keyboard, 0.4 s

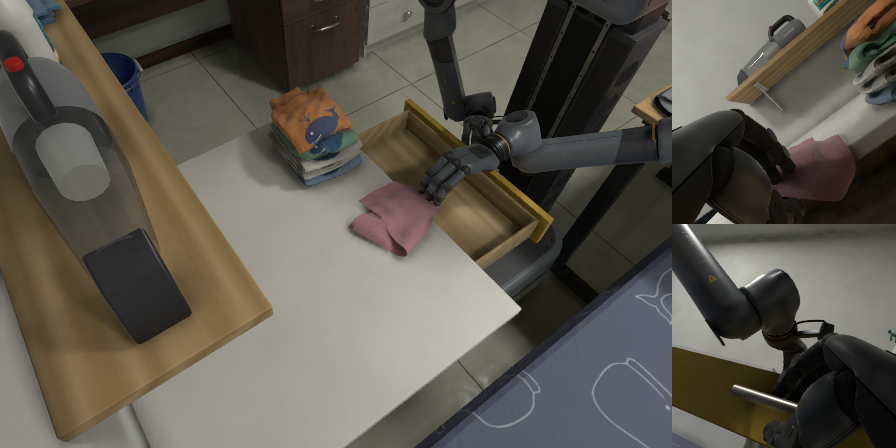R 342 824 770, -18 37 -91, -29 -91 -31, 22, tips 17 28 123, 25 67 125, 6 65 125, -14 59 119. L 198 743 602, -58 71 -40, 58 70 42, 25, tips 17 -26 124, 25 -68 125, 6 -68 124, -14 -68 121. Base. Camera 1496, 0 82 57, 100 0 0

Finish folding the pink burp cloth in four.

R> d3 r2 w6 i2 q3 l1 z11 thumb 0 -5 -1 index 0 5 0 middle 0 5 0 ring -1 13 1 L> d14 r5 w4 i1 e3 l1 z8 thumb 0 5 0 index 0 -4 0 middle 0 -4 0 ring 0 -4 0
